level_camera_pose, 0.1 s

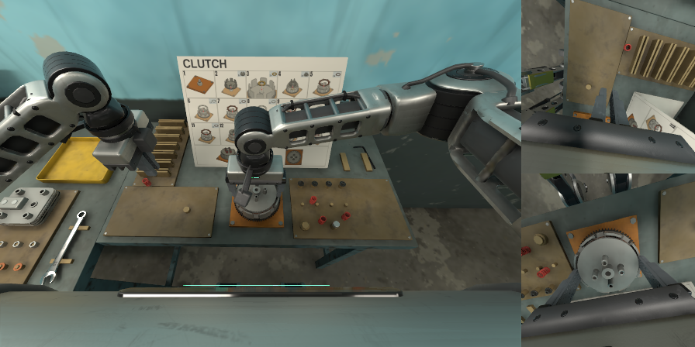R -10 430 223, 0 100 0, -100 0 1, 102. L -249 360 246, 0 100 1, 1 -1 100, 8. Base. Head 0 57. Camera 494, 0 84 54, 100 0 0
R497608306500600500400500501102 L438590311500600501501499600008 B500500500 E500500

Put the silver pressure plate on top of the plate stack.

R497608306500600500400500501110 L438590311500600501501499600009 E500499
